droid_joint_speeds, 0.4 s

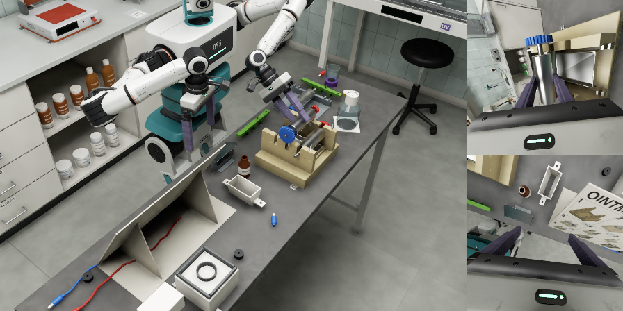R joints 117 74 -86 124 -66 110 -136, 320 -320 225, 0 0 -100, 18 -98 0, 128. L joints 120 7 -114 114 -121 74 24, 515 -15 171, 77 -3 -64, -64 2 -77, 43. Torso joints 380. Base. Camera 1046 -1166 1122, -43 61 -66, 82 58 0

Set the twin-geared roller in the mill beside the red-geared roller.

[0.00, 0.00, 0.00, 0.00, 0.00, 0.00, 0.00, 0.00, -0.04, -0.06, -0.03, -0.04, -0.02, 0.03, 0.02, 0.74, 0.000, 0.000, 0.000, 0.000]
